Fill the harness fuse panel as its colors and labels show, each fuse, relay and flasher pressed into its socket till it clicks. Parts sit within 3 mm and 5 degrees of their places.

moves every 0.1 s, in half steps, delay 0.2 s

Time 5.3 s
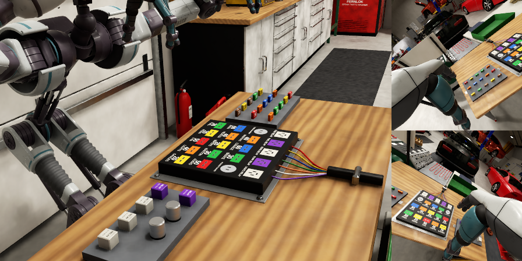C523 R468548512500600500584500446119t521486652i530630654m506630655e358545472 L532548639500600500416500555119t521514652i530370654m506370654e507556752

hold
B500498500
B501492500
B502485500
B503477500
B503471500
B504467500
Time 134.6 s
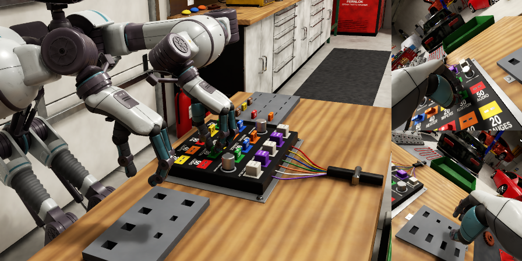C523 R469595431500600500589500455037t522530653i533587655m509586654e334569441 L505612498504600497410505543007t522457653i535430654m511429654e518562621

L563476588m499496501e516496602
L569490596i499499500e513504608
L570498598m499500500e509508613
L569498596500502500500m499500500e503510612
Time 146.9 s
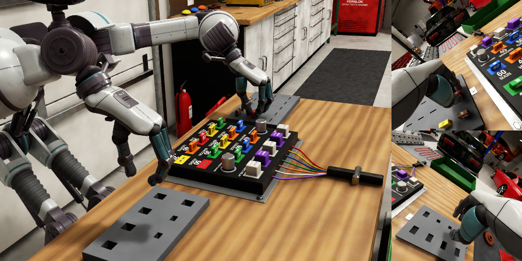C523 R469595431500600500589500455037t522530653i533587655m509586654e335569441 L540618569505600497411506546007t522456654i533428655m509428655e511572700

L498464497t501487496i499504498m500504497
L491440482t502481493i499505497m500506496e508470477
L481428461t502483494i499507497
L467438432m499508497
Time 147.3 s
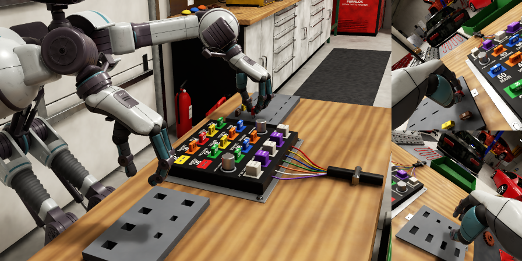C523 R469595431500600500589500455037t522530653i533587655m509586654e334569441 L540614569505600497411505546005t522454653i534429654m509430654e511571700

L456464411i498508498
L451486400e532480392
L451496397e527480393
L449498398e522484389
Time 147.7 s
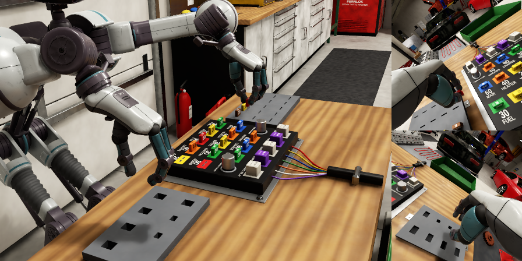C523 R469595431500600500589500455037t522530653i533587655m509586654e334569441 L533603555505600497411505546004t522453653i534429655m509430654e516565687

L449500398e517486385
L449500398e511484387
L449502398
L451500397
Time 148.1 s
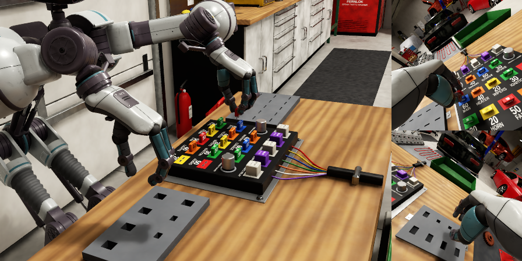C523 R469595431500600500589500455037t522530653i533587655m509586654e335569441 L522603534504600497411505546004t522453653i533429655m509430654e520562664

L452502398e496492386
L451500400e489488388
L449498398e484490387
L449500398e478492387
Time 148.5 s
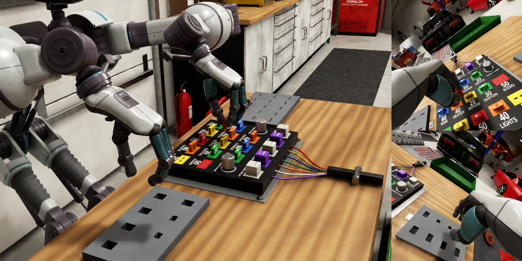C523 R469595431500600500589500455037t522530653i533587655m509586654e334569441 L512604513504600498411505546004t522453653i533429655m509430654e521560641

L451504400e475496392
L456512411e474502405
L464516427499500498500e476508421
L477524455e485510454
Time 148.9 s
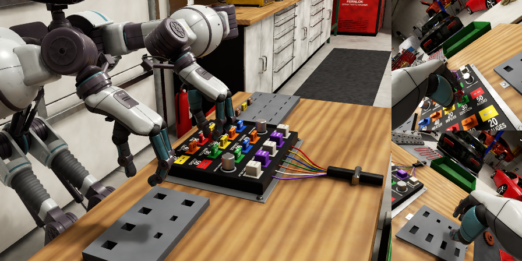C523 R469595431500600500589500455037t522530653i533587655m509586654e335569441 L502604493504600498411505546004t522453653i533429655m509430654e517558618

L489522478
L498516494
L500510500
hold
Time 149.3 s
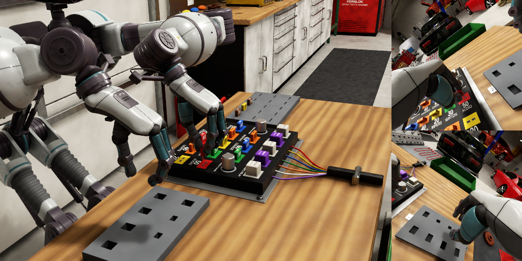C523 R469595431500600500589500455037t522530653i533587655m509586654e334569441 L498608484505600498411505546004t522453653i533429655m509430654e513560607

L500502500
hold
hold
hold
L500506500
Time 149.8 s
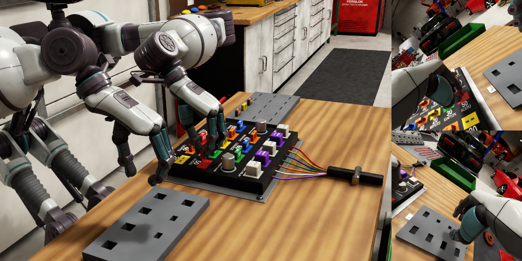C523 R469595431500600500589500455037t522530653i533587655m509586654e334569441 L498609484505600497411506546004t522453653i533429655m509430654e513561607

L500512500500502500500
L500516500
L501514502
L500512500
L500512500
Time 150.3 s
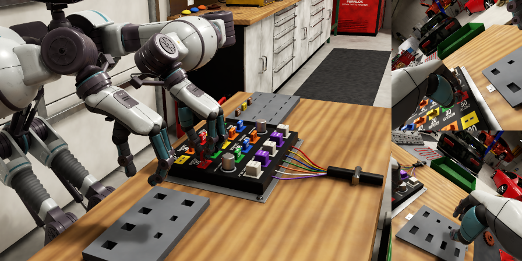C523 R469595431500600500589500455037t522530653i533587655m509586654e334569441 L498611484505600497412506546004t522453653i533429655m509430654e514562607

hold
hold
hold
L500514500t503475491i498513495m499512494
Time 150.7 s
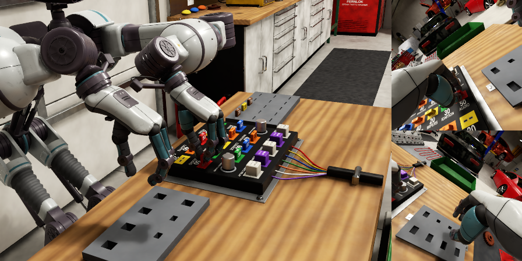C523 R469595431500600500589500455037t522530653i533587655m509586654e334569441 L498612484505600497412506546003t521453653i533429655m509430654e514563607

L500520500t505464483i497519491m499518490
L500528500t505463483
L500534500t505463482i497519492m498519490
L502538499e500512497
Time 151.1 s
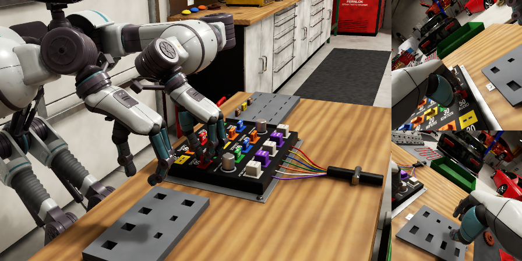C523 R469595431500600500589500455037t522530653i533587655m509586654e334569441 L498613484505600497412506546002t521453653i533430654m509430654e514564607

Lt505462481m496518491
L502518499
L502506499
L500502497
